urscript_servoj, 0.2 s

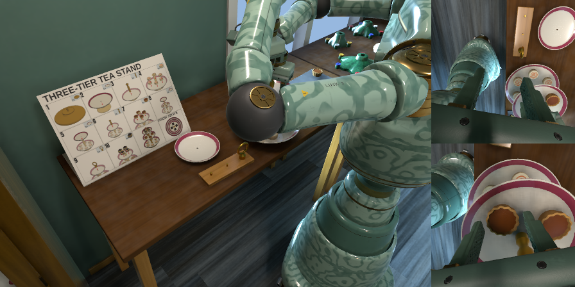R joints 86 9 -90 100 117 -110 36, 390 24 194, 0 -1 -100, 100 1 0, 56. L joints 94 53 -65 125 160 -143 -172, 361 226 359, 0 0 -100, 84 -55 -1, 52. Torso joints 374. Base. Camera 119 848 752, 37 -64 -67, -87 -50 0
servoj([1.5062, 0.1631, -1.5672, 1.7388, 2.0386, -1.9246, 0.6208]) # right
rq_move(125) # right
servoj([1.6378, 0.9262, -1.1266, 2.1877, 2.7967, -2.4964, -3.0054]) # left
rq_move(135) # left
set_torso([0.374])
set_base([0.000, 0.000, 0.0000])

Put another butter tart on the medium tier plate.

servoj([1.5621, 0.1645, -1.5336, 1.7532, 2.1255, -1.9734, 0.6297]) # right
servoj([1.6428, 0.9262, -1.1278, 2.1869, 2.8010, -2.4973, -3.0043]) # left
set_torso([0.373])
set_base([0.000, 0.000, 0.0003])
